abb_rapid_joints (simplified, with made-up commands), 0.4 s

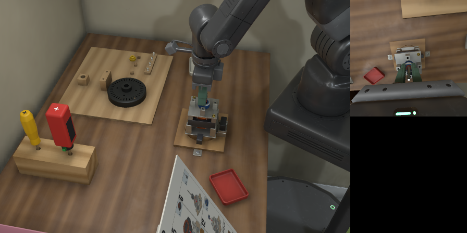R joints -51 31 117 0 32 25, 317 214 927, 0 0 -100, 43 -90 0, 15. Torso joints 508. Camera -86 896 1633, 42 -58 -70, -81 -59 1
MoveAbsJ [-51.0,31.0,117.1,0.0,31.9,25.4], v10, fine, tool0;
g_MoveTo 15.1;
Set_torso [508.1];

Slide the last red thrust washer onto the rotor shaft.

MoveAbsJ [-51.1,31.2,117.3,-0.1,31.3,25.6], v10, fine, tool0;
g_MoveTo 22.1;
